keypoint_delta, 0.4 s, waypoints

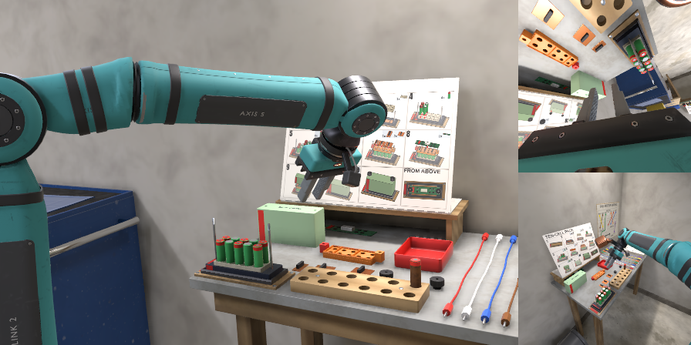R 86 244 1026, -34 78 53, -86 -3 -51, 26. Base. Camera 412, -1 19 98, 100 7 0

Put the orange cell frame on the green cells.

R660586546435480494452481461 B500500500
